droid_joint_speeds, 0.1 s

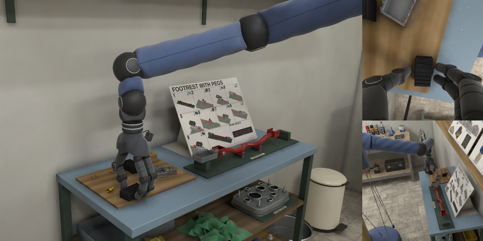R joints 69 11 -91 67 -77 -18 -25, 818 48 867, 0 0 -100, -98 18 0, 54, tips 0 -39 177, 15 37 178, -15 37 178. Torso joints 924. Camera 231 864 1370, 45 -85 -28, -88 -48 3

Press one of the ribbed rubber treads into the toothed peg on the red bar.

[0.14, -0.09, -0.28, -0.07, 0.05, 0.20, 0.10, 0.77, 0.000, 0.080, 0.000, 0.000, -0.070, 0.000, 0.000, -0.080, 0.000, 0.005]
